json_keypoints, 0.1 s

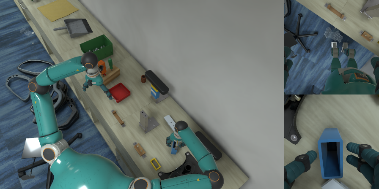R 468 -294 77, 0 0 -100, -23 97 0, 48, tips 0 -33 145, 12 32 147, -12 32 147. L 408 164 443, 0 0 -100, 0 -100 0, 126, tips 0 75 145, 12 -74 147, -12 -74 147. Base. Camera -114 -312 1355, 54 23 -81, 41 -91 1
{"right": {"points": [468.9, -293.8, 197.3, 476.3, -327.3, 77.3, 460.3, -260.8, 77.3], "thumb": [0.0, -33.2, 145.1], "index": [11.5, 32.3, 146.8], "middle": [-11.5, 32.3, 146.8]}, "left": {"points": [407.6, 164.1, 562.9, 407.5, 91.1, 442.8, 407.6, 237.2, 442.9], "thumb": [0.0, 75.1, 145.4], "index": [11.5, -74.1, 146.5], "middle": [-11.5, -74.1, 146.5]}, "base": [0.0, 0.0, 0.000]}

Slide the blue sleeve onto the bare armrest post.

{"right": {"points": [468.8, -293.8, 197.3, 475.2, -322.9, 77.3, 461.3, -265.2, 77.3], "thumb": [0.0, -25.2, 146.1], "index": [11.5, 23.3, 146.8], "middle": [-11.5, 23.4, 146.8]}, "left": {"points": [407.6, 164.1, 562.9, 407.5, 91.1, 442.9, 407.5, 237.2, 442.9]}}
